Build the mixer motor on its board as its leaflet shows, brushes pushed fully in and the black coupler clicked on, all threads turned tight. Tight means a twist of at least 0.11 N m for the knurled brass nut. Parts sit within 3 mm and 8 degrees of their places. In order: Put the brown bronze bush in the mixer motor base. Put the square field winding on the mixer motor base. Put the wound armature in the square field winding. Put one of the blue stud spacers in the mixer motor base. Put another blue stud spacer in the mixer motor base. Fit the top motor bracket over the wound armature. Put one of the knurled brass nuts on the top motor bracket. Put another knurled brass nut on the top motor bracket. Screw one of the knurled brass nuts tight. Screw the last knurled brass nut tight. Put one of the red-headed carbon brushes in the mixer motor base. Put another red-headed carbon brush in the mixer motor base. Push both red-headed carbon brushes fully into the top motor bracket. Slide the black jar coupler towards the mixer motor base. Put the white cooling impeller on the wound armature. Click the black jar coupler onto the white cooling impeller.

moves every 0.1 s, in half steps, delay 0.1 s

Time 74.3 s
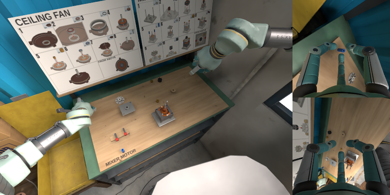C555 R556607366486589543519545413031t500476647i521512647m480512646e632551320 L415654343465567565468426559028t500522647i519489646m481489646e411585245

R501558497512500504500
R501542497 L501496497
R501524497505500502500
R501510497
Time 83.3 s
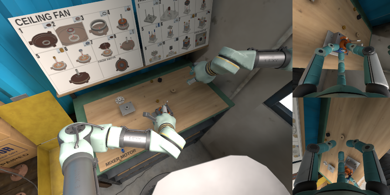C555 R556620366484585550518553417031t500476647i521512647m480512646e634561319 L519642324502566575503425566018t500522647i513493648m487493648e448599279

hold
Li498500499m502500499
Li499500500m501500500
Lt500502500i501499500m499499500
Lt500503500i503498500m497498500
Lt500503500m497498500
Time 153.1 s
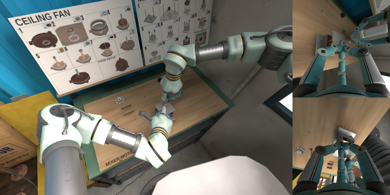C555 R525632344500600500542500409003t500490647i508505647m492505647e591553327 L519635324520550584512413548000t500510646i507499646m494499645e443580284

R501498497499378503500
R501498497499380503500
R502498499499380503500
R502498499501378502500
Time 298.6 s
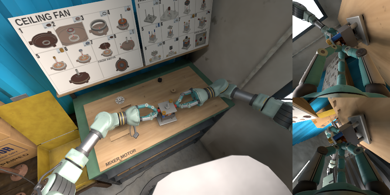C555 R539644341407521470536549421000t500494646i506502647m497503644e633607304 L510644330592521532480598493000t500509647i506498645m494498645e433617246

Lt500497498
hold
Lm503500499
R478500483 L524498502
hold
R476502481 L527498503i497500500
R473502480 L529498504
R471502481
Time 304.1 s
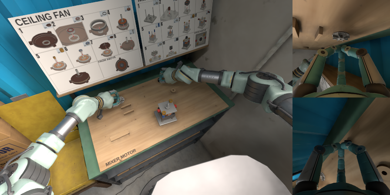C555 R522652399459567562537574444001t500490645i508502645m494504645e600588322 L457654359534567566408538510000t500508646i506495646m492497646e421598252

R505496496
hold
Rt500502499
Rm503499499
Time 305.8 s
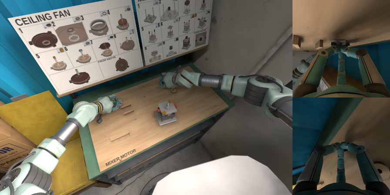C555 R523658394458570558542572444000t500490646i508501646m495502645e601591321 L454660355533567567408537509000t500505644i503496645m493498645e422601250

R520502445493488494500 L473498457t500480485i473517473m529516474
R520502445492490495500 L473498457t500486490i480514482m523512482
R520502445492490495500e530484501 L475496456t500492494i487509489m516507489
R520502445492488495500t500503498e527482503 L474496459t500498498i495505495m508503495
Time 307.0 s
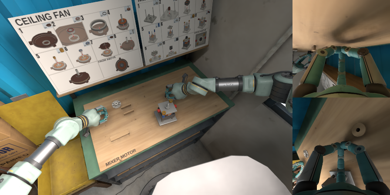C555 R531658369454578542558562448000t500490646i508500646m495502645e619585320 L442660338533567566408537509000t500506642i503497643m494499643e412597233

R504502494 Lt500485490i480513482m522511482
Lt500491494i487509489m515507489
Lt500498498i495505496m508502496
Lt500504501i503501501m499498501
Lt500504501i503500501m499498501
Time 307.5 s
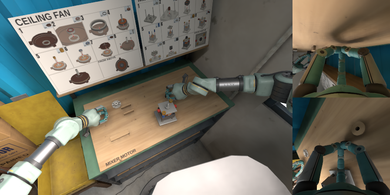C555 R531658369454578541558562448000t500490646i508500646m495501645e619585320 L442661338534567566408537509000t500508643i505496643m493498644e412597233

Lt500502501m499498501
Lt500495499i496503497m505502497
Lt500480489i478513482m522512482
Lt500470478i467519464m534518464
Lt500475481i470517469m530517470
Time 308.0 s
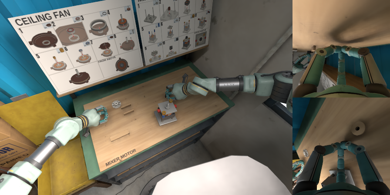C555 R531658368454578541558562448000t500490646i508500646m495501645e619585320 L442661338534567566408537509000t500507643i505497643m494498643e412597233

Lt500482487i476514478m524513479
Lt500488491i483510486m517509486
Lt500494496i490506493m510505493
Lt500500499i498501499m502501499
Lt500504501i503498502m497498502
Lt500503501
Lt500502501
Lt500489494i486508490m514508490
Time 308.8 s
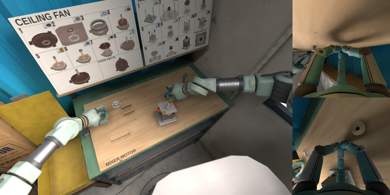C555 R531658368454578541558562448000t500490646i508500646m495501645e619585320 L442661338534567566408537509003t500510643i507495644m491496644e412597233

Lt500475484i471517473m530517473
Lt500471479i467519464m533519465
Lt500478485i473516474m527515475
Lt500485490i480513482m521512483
Lt500491494i487509490m514508490
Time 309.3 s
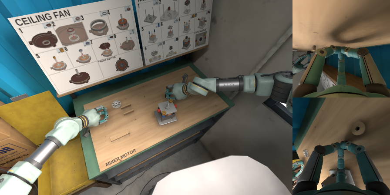C555 R531658368454578541558562448000t500490646i508500646m495501645e619585320 L442661338534567566408537509000t500507642i505497643m494498643e412597233

Ri495499498 Lt500497498i494505496m507503496
Lt500503501i502500501m499499501
Lt500504501i503499502m497498502
Rm502502500 Lt500503501
Lt500496499i496503498m505502498
Lt500481489i478513481m522512482
Lt500470478i466520463m534519464
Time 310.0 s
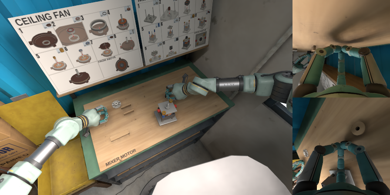C555 R531658368454578541558562448000t500490646i508501646m495502645e619585320 L442661338534567566408537509000t500508643i506497644m493497644e412597233

Lt500474482i469517469m530517470
Lt500481487i476514478m524513479
Lt500487492i482510486m518510487
Lt500494496i489506493m510506493
Lt500500499i496502499m503502499
Lt500504501i502498502m497499502
hold
Ri495498498 Li501499501
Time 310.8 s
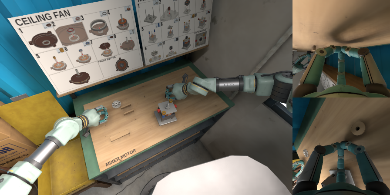C555 R531658369454578541558562448000t500490646i508501646m495502645e619585320 L442661338534567566408537509002t500509643i507496644m492496644e412597233

Lt500492497i490506494m510505494
Lt500479487i474515477m526515478
Lt500470476i465521459m535520460
Lt500477483i471517470m529517471
Lt500483488i478514479m523513480
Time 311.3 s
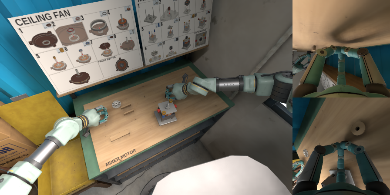C555 R531658369454578541558562448000t500490646i508501646m495502645e619585320 L442661338534567566408537509000t500507642i505496643m493497643e412597233

Lt500489493i484511487m517509488
Lt500495497i492507494m510504494
Lt500501500i499502499m502500499
Lt500504502i503500502m498497502
Li503500501
hold
Lt500485492i482511486m518510487
Lt500473481i468518469m532519469
Lt500470475i465520460m535520460
Lt500476481i470517469m529517470
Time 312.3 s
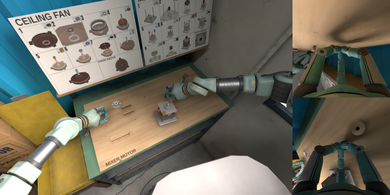C555 R531658369454578541558562448000t500490646i508501646m495502645e619585320 L442661338534567566408537509000t500506643i505498643m495497643e412597233

Lt500482487i476513478m522514479
Lt500488492i482509486m516510487
Lt500494496i489505493m509507493
Lt500500499i497500499m501502499
Lt500504501i502497502m496499502
Lm496499502
Lt500502501
Lt500486493i482510487m517510487
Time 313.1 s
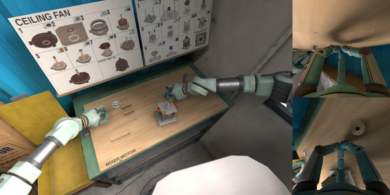C555 R531658369454578541558562448000t500490646i508501646m495502645e619585320 L442661338534567566408537509004t500511643i507495644m491496645e412597233

Lt500473482i468519469m532518469
Lt500470476i466520460m535520460
Lt500477482i472517470m529516470
Lt500483487i478514479m524513479
Lt500489492i484510487m518509487
Lt500495496i492506493m511504493
Lt500501500i499502499m503500499
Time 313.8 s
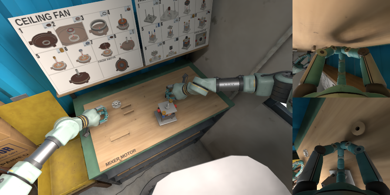C555 R531658369454578541558562448000t500490646i508501646m495502645e619585320 L442661338534567566408537509000t500508642i504496642m493498643e412597233

Lt500504502i504499502m497497502
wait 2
Lt500486492i483510487m518510487
Lt500477486i473515477m527515477
R503490497t500498499i500501499m497504500 L505494502498498501500t500488493i484509487m517509487
R503478497497500497500t500488500i510507500m488510502 L509488507496496501500t500508500i505497499m496497499
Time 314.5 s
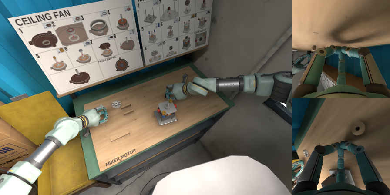C555 R531658369454578541558562448000t500490646i508501646m495502645e619585320 L442661338534567566408537509000t500507642i504497642m494498642e412597233

R502464499490502491500t500482500i517511500m483513501 L516482520494492502500t500524503i523488504m479488504
R500458500483502483500t500484501i517510501m484510502 L521478528491490504500t500525504i524487505m477486505
R498456501476504475500i510507500e442426528 L527478537488488502500t500516503m483490504
R498460501472504470500t500497500i504504500m496502500 L529482542486488503500t500505501i507496501
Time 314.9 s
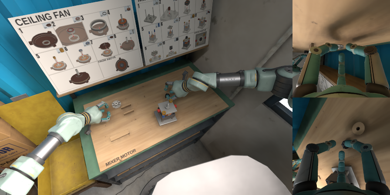C555 R531653368458583537561556444033t500473646i521509646m480513646e617579322 L444659342530570565407537504033t500527645i521489645m479489645e413596237

R498470505469506469500 L528486547487486505500t500499500m499499500
R498484507468506467500t500501500m499499500 L530488551489486504500t500498500i499500500m501500500
R498498507469506469500 L530488551489484504500m502500500
R499510503470504471500 L532490550489484504500i498501500
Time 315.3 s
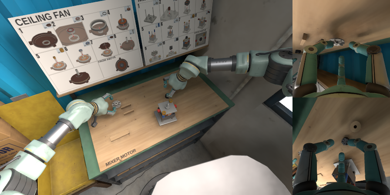C555 R531648369477595521567531433041t500471647i525513646m476515647e604567326 L448656350523576561406534493046t500531646i527485646m472485646e417596247

R498514501475504473500 L531490548489484506500m502500500
R499512498479504478500t500501500i499501500 L530492546489486506500t500499500
R499508498487502483500 L526496541491488505500
R501504497492502490500 L521502533493490503500t500499501i499500500
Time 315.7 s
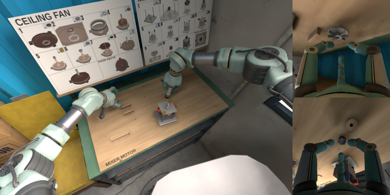C555 R531651370495600504569506428041t500472647i525513646m475514647e587568326 L454656360515580558407531481043t500530646i526485646m474485646e425596259

L515512518494494502500t500499501i499501500m501501500
R503498497499500498500 L507520508
L500522496501498502500
L491518486
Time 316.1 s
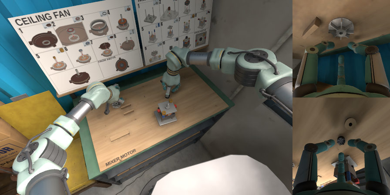C555 R531652370499600500568501427040t500472647i524514646m475514647e582569325 L456658365511583555407528476041t500528647i525486646m475486646e430596265

L481508477
L473502469
L471498464
L472498461
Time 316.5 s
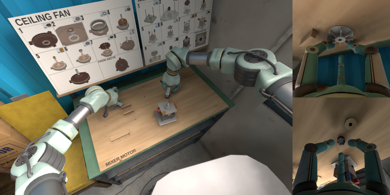C555 R531652370500600500569500427040t500472647i524514646m475514647e581569325 L453661361510583555407528475040t500528647i525486646m476486646e428598262

L477496462
L480496458
L484496457
L488498457
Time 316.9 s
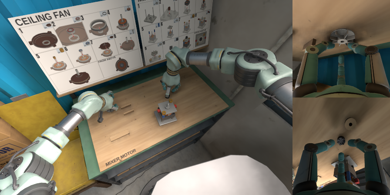C555 R531652370500600500569501427040t500472647i524514646m475514647e581569325 L448661354510583556407528475040t500528647i525486646m476486646e423597255

L494496466
L495498474
hold
hold
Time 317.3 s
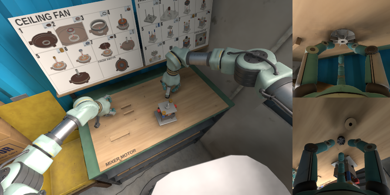C555 R531652370500600500569501427040t500472647i524514646m475514647e581569325 L446661348510583556407528475040t500528647i525486646m476486646e419596249

L504496499
hold
hold
L504484499t500503500i502498500m498498500
